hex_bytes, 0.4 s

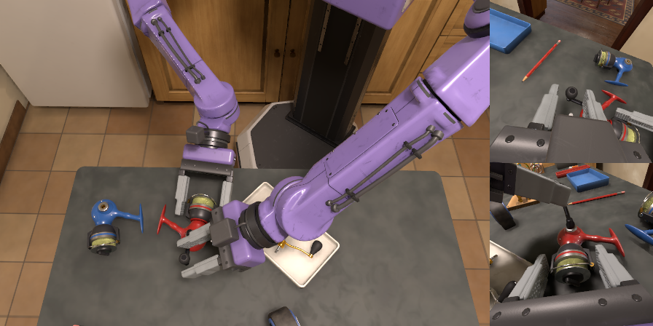R -83 691 285, -14 39 -91, -99 0 15, 72. L -90 630 180, -81 56 -18, -23 -1 97, 40. Camera 713, 0 87 49, 100 0 0

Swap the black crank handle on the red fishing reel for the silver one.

8038088037F6800805C0C7FC800804800800800AEA
